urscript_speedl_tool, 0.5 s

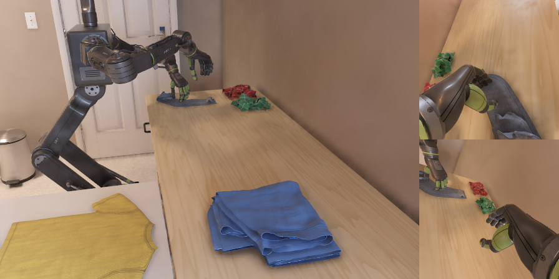R -52 392 1564, 9 98 15, 54 -18 83, 43, tips 15 18 124, 21 76 125, 4 76 125, -12 76 122, -28 78 109. L -188 606 1914, -9 99 8, -70 -12 70, 44, tips 15 -17 124, 21 -77 126, 4 -77 125, -12 -77 122, -28 -79 109. Base. Camera 1423, -1 41 91, 100 2 0

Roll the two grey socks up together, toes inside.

speedl(in_tool([0.000, 0.000, 0.000, 0.00, 0.00, 0.00]), a=5) # right
rq_move(141) # right
set_thumb([0.000, 0.000, 0.000]) # right
set_index([0.000, 0.000, 0.000]) # right
set_middle([0.000, 0.000, 0.000]) # right
set_ring([0.000, 0.000, 0.000]) # right
set_little([0.000, 0.000, 0.000]) # right
speedl(in_tool([0.000, 0.086, -0.084, 0.21, 0.01, 0.00]), a=5) # left
rq_move(132) # left
set_thumb([0.000, 0.002, 0.000]) # left
set_index([0.000, 0.000, 0.000]) # left
set_middle([-0.001, -0.002, -0.001]) # left
set_ring([0.000, 0.000, 0.000]) # left
set_little([0.000, 0.000, 0.000]) # left
set_base([0.000, 0.000, 0.000])
